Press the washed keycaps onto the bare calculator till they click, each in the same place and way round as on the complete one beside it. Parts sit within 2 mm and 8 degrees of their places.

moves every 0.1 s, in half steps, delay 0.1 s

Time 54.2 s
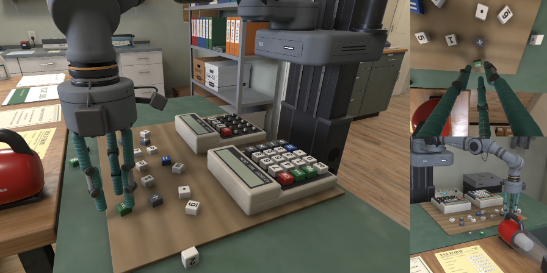C526 R457569337499600499594500466037e491481384

R498508498
R495516497500502500500
R497518496
R498514498
R498508500
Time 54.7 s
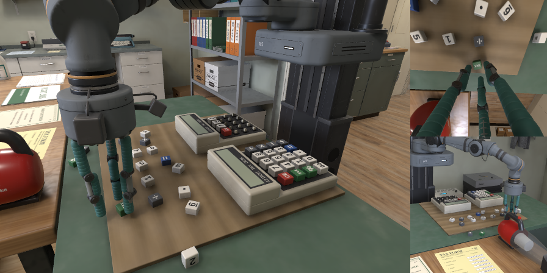C526 R457572336499600499594500465037e491483383

R500504500500500500486
hold
hold
hold
hold
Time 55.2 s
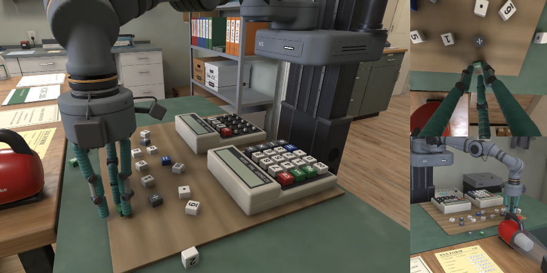C526 R457573336499600499594500465027e492485382

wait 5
R500498500
R503484504
R510466512
R526458534500502500500e500422538
R544458553500506498500e507408554
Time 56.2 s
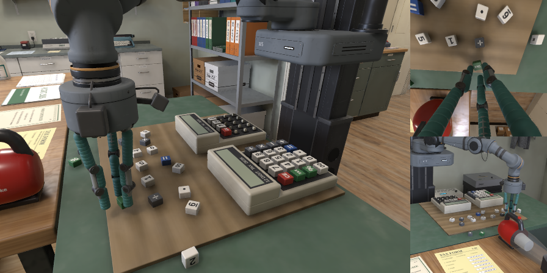C526 R458568338498600499594501465027e491480384

R556462570502508498500
R571468581502508498500
R578476588502510498500
R581482594502510498500
R581486596503510495500
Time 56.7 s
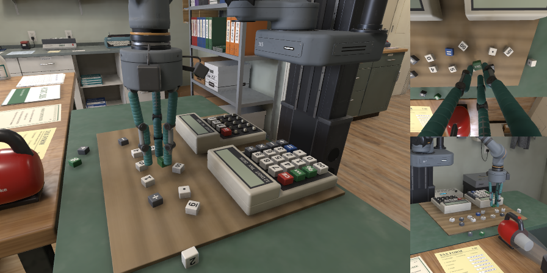C526 R475559359498600498591501458027e498456403

R581490594503510495500
R581492594504512497500
R581492594504512497500
R581492594502510498500e549460563
R579494594502510498500e549464561
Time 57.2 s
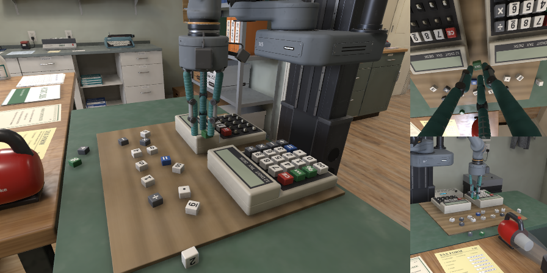C526 R497556384498600499586501449027e510441422

R574500589504510497500e545470551
R566504576504510497500e542480544
R550510558502508498500e529486526
R531514537502506498500e516496513
R513512518e507504505
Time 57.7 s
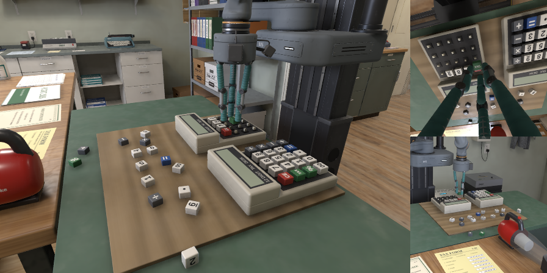C526 R515557405499600499581501442027e523433435

R505506505
R502504500
hold
hold
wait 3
R498504500
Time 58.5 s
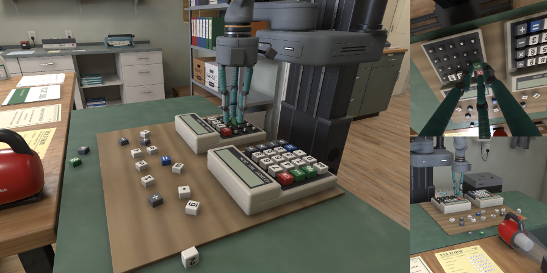C526 R516558406500600500581500441027e524434436

R498508498
R498514498
R498516498
R498518498
R500518500
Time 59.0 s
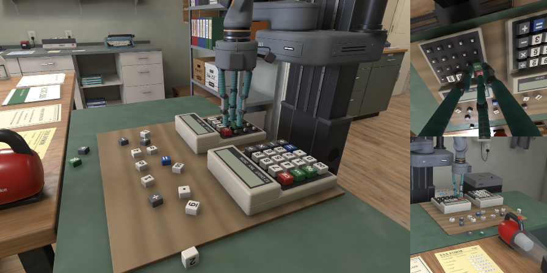C526 R515561406500600500581500441027e523436434

R500510500
R500504500500500500510
R500500502500500500505
hold
R500500500
